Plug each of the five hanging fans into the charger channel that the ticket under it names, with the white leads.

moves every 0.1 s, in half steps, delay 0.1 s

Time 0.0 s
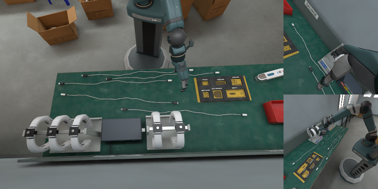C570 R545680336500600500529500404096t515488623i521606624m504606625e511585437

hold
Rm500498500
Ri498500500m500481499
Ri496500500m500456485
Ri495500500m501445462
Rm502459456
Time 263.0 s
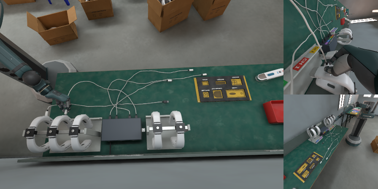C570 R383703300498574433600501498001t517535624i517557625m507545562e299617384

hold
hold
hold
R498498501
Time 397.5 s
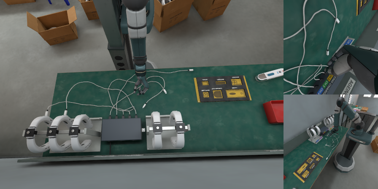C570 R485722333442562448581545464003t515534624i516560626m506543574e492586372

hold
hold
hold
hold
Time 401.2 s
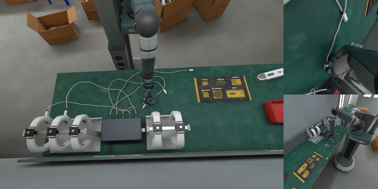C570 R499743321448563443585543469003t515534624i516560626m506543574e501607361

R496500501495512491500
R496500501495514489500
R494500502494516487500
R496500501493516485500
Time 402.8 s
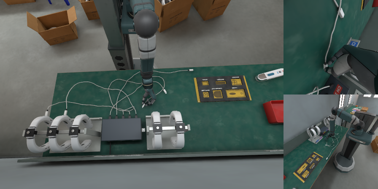C570 R498742320447564444585538464003t515534624i516560626m506543574e501607361

R507504496500498500500
R503504497498506494500
R501502497496512489500
R501502497494514487500
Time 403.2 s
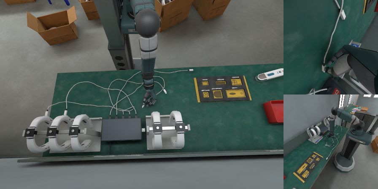C570 R500743319448564443585540466003t515534624i516560626m506543574e502607361

R498500501
R496500501500502500500
R494500502
R495500504
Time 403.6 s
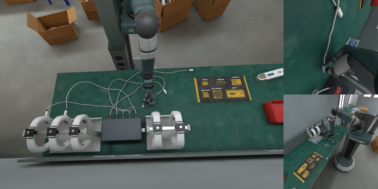C570 R499743319448565445585535461003t515534624i516560626m506543574e501608361

R495500504499502498500
R494500502499504496500
R494500502499506496500
R494500502496506495500
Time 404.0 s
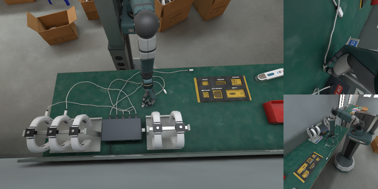C570 R498743320448566446585533458003t515534624i516560626m506543574e500608361

R496502501496508493500
R496502501495510491500
hold
hold
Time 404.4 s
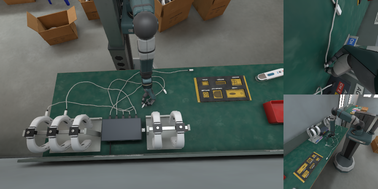C570 R497743320448567447584528453003t515534624i516560626m506543574e500609360

hold
R499498498499502498500
R497496497497504497500
R495496497496508493500
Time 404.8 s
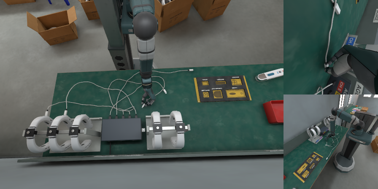C570 R497743320448567447583526451003t515534624i516560626m506543574e499609360

R494498500495510489500
R494496502492512488500
R495496504492512488500
R495494504492510488500
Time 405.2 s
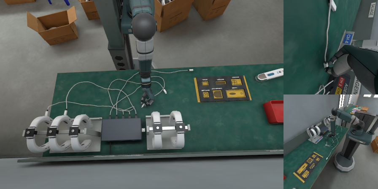C570 R496742320449569448581517443003t515534624i516560626m506543574e498610360

R493496504491510490500
R491496505491510490500
R492498507490510488500
R492498507490510488500
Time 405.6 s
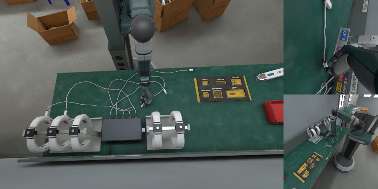C570 R494742321451569447577506436003t515534624i516560626m506543574e497612359

R492500507491510490500
R491500505493508492500
R492502507494506494500
R494502506494504495500
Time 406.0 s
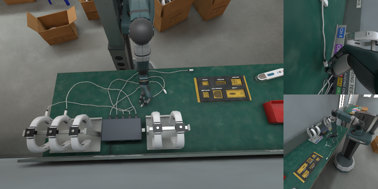C570 R493742323452570446573498432003t515534624i516560626m506543574e495615358

R495504506497502499500
R495502504
R497502503
hold
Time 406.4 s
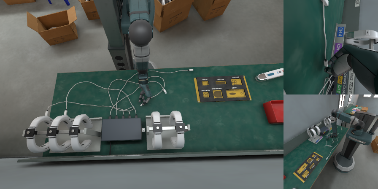C570 R492742323452569446572496431004t515534624i515561626m506543574e495616358

hold
Ri500498499
Ri500497499
Rt500494500i500503499
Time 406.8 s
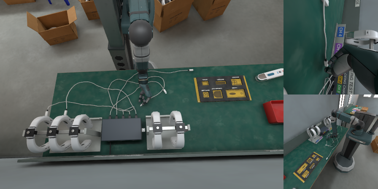C570 R492742324452569446572496431004t515534624i515562626m506543574e495616358

R502498499i500505499
R506496498502498499500i500505499
R509494495503496501500i500505500
R511496495503496503500i500501500
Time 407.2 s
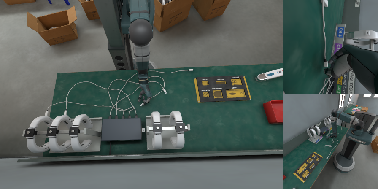C570 R493741323452570446573497432012t515528624i515566625m506543574e496615358

R513498496503494503500i500500501
R511500496
R508500498501498502500
hold
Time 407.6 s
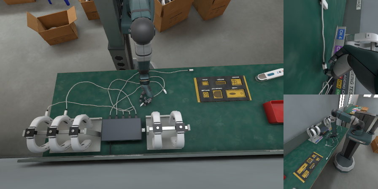C570 R495741322453570446575500434013t515528624i515567626m506543574e497614359

hold
R500500500500500500500
hold
R500510500
R497518499
R497520499
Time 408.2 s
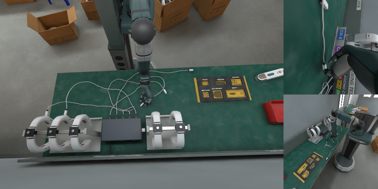C570 R495743322453569446575500434012t515528624i516567626m506543574e497616358

R499514498
hold
hold
Rt500504500i500495500
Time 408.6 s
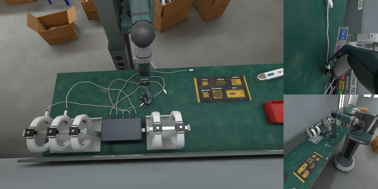C570 R495745322453569445575500434012t515528624i515566626m506543574e497618358

hold
Rt501504500i501494500
Rt501504500i501493499
Rt501504500i501492499
Rt500504500
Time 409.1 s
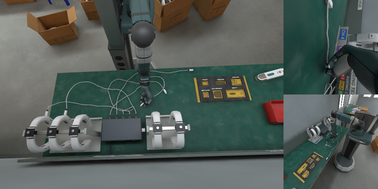C570 R495745322453569445575499434007t515532624i515563626m506543574e497618358

Rt500504500i501494500
Rt500504500i501494500
Rt500504500i501493499
Rt501503499
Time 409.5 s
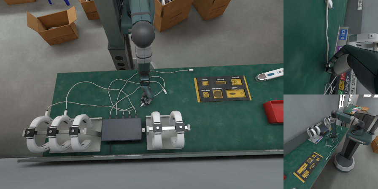C570 R495745322453569445575499434000t515536625i516558627m506543574e497618358

Rt501510496i502487495m500500498
Rt502517494i504480492m500500497
Rt502519493i504478491m500500497
Rm500500497
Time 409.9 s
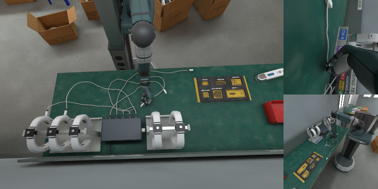C570 R495744321453569445575499434000t515537624i517557626m506543572e497617358

Rm500500497
Rm500500497
Rm500500497
hold
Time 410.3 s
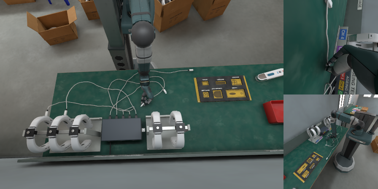C570 R495744322453569445575499434000t515538624i516557626m507543569e497618358

R499500503m500500497
R499492504
R498478507t503518493m500500497
R499466509t502513496i502484494
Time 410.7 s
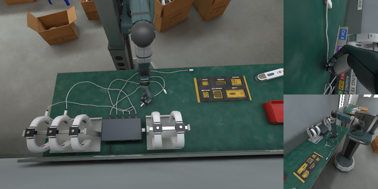C570 R495744322453569446575500434000t515537624i517556626m507544566e497617358

R499458511t502508497i501489496m500501498
R498456515
R499454517m500501499
R499454517
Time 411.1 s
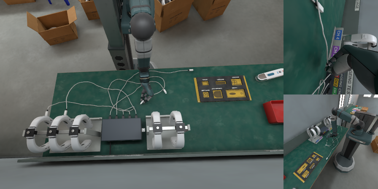C570 R495736325453569446575500434000t515536624i516556626m507544563e497609360

R498456515
R498460515
R499474509
R499490503
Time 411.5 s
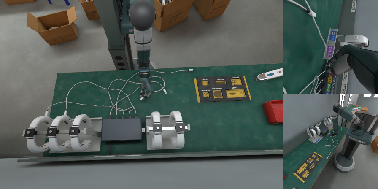C570 R495726328453569446575500434000t515536624i516556626m507545563e497598365

hold
hold
hold
R496498501500492513500
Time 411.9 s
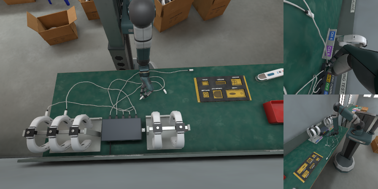C570 R495725328453569446575500434000t515536624i516556626m507545563e497598365

R494496500500482527500
R492494500500478534500
R490494501499478532500
R490496503499480532500
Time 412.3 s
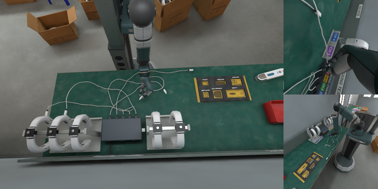C570 R493724328448560439582514444000t515536624i516556626m507545563e497597365

R490496501499478532500
R490494501502478533500
R488494502501480531500
R488494502499480532500
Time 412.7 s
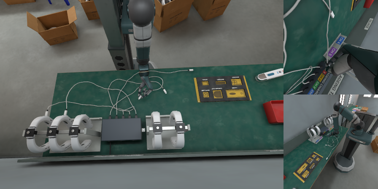C570 R491722328446548431584534457000t516536624i516556626m507545563e496596366

R488496502499478532500
R488494502500478534500
R488494502499478532500
R487494500501480531500
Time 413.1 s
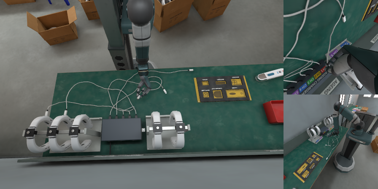C570 R489721328447536423580551469000t516536624i516556626m507545563e495596366

R487494500501480531500
R487494500501478531500
R486494502500478534500
R485494500500478534500
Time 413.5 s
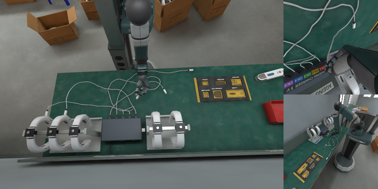C570 R486719328454524414568571483000t516536624i516556626m507545563e493596366

R485494500501480531500
R485492500501480531500
R485492500502480533500
R485494500504480532500
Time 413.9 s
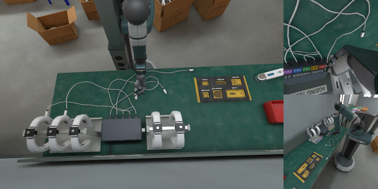C570 R484717328462515409554584491000t516536624i516556626m507545563e492595366

R485494500504480532500
R485492500502478533500
R485492500502478533500
R485492500503480530500
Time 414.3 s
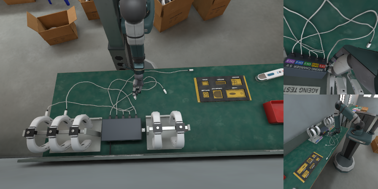C570 R482715328476509403530595501000t516536624i516556626m507545563e488594366

R485492500503482529500
R490494501502488518500
hold
R498500501501500502500
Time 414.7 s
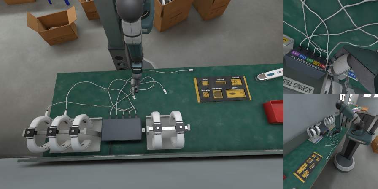C570 R480714328486507401514599505000t516536624i516556626m507545563e487593367

hold
hold
B501500500
B509500500
Rt500510497i501491497 B523500500
